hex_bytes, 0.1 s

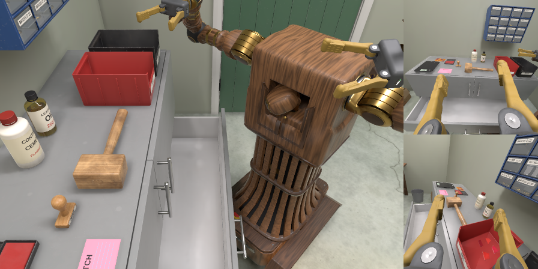R -138 365 892, -50 4 -87, -87 -2 50, 100. L 253 303 517, -100 7 1, -2 -31 95, 100. Camera 1429, 0 68 73, 100 0 0

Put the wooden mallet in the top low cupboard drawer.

8978398BB81088986F000800800800800800800000
